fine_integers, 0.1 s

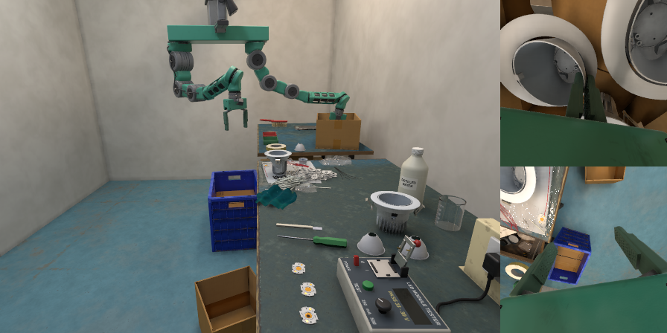R 476 5 244, 0 1 -100, 41 -91 0, 104. L 43 798 82, -6 -17 -98, 40 90 -17, 5. Base. Camera 1862 -234 480, -93 20 -31, 22 97 -3
47594,548,24363,-30677,-6542,-50,10400,4343,79827,8183,-6384,-30406,2715,505,0,0,0

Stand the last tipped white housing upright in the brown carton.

47593,544,24370,-30678,-6542,-49,10400,4348,79818,8085,-6367,-30367,2602,1905,16,-11,-1
